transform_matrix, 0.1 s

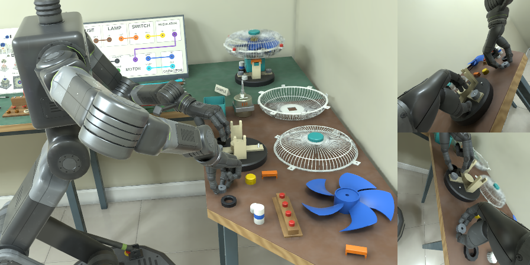R 364 -285 16, -1 0 -100, 80 59 -1, 22, tips 15 27 124, 23 63 126, 6 65 125, -10 40 66, -21 39 60. L 418 -101 59, 34 -43 -83, -52 65 -55, 30, tips 15 -24 124, 24 -69 125, 6 -69 126, -10 -40 66, -21 -39 60. Camera 110 -1194 688, 19 86 -47, 96 -26 -7
right matrix: -0.595 0.804 -0.008 0.364 0.804 0.595 -0.001 -0.285 0.004 -0.007 -1.000 0.016; gripper: 0.022; thumb: 0.015 0.027 0.124; index: 0.023 0.063 0.126; middle: 0.006 0.065 0.125; ring: -0.010 0.040 0.066; little: -0.021 0.039 0.060
left matrix: -0.784 -0.517 0.345 0.418 -0.621 0.655 -0.431 -0.101 -0.003 -0.552 -0.834 0.059; gripper: 0.030; thumb: 0.015 -0.024 0.124; index: 0.024 -0.069 0.125; middle: 0.006 -0.069 0.126; ring: -0.010 -0.040 0.066; little: -0.021 -0.039 0.060

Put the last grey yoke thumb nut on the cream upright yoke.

right matrix: -0.595 0.804 -0.007 0.364 0.804 0.595 -0.001 -0.285 0.004 -0.007 -1.000 0.016; gripper: 0.014; thumb: 0.015 0.031 0.124; index: 0.023 0.057 0.126; middle: 0.006 0.060 0.125
left matrix: -0.783 -0.517 0.345 0.418 -0.621 0.654 -0.431 -0.101 -0.003 -0.552 -0.834 0.059; index: 0.024 -0.069 0.126; ring: -0.010 -0.040 0.065
